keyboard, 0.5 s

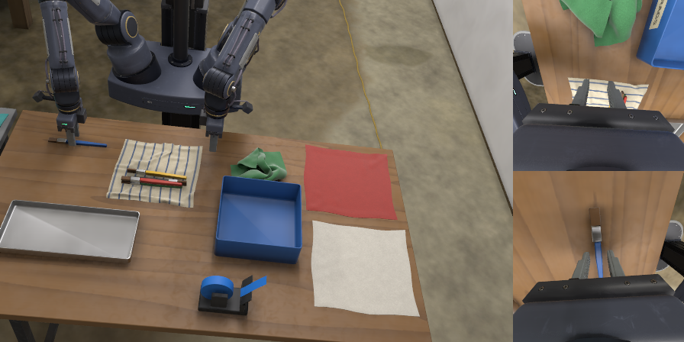R -418 1221 1223, 0 100 0, 3 0 100, 32. L 12 1136 1167, 0 100 0, -3 0 -100, 34. Base. Camera 1248, 9 73 68, 99 -12 0

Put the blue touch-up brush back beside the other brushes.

R> f11 x3
